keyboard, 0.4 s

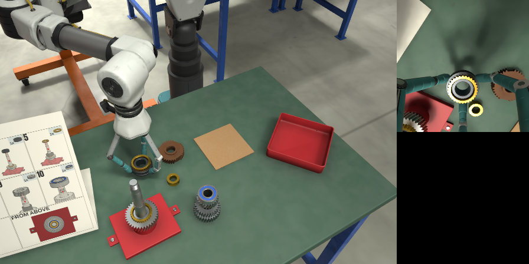R -152 712 523, 0 100 0, 90 0 44, 49, tips 0 -32 199, 27 16 199, -26 15 199. Base. Camera 765, 0 75 67, 100 1 0

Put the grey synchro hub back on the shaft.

> d1 r82 s2 x15
